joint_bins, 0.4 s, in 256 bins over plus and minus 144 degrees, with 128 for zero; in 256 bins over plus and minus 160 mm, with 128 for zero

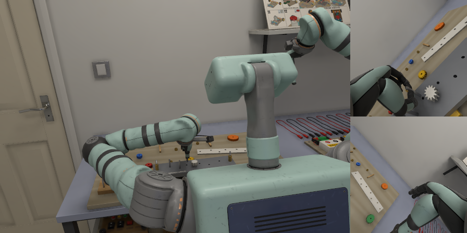R joints 144 90 -74 106 -120 123 -173, 461 -258 1188, 0 0 -100, 100 0 0, 81, tips 13 -10 103, 18 89 104, 3 90 105. L joints 91 58 -54 136 102 -129 135, 479 104 918, 9 0 -100, -100 1 -9, 0, tips 15 -31 90, 16 -45 92, 5 -37 54. Torso joints 124. Base. Camera -299 228 1382, 93 -11 -36, -14 -99 -6

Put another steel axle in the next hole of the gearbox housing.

128 128 128 128 128 128 128 255 128 128 128 128 128 128 128 128 128 127 128 128 128 127 128 128 0 127 129 128 128 127 129 128 128 129 128 128 128 128
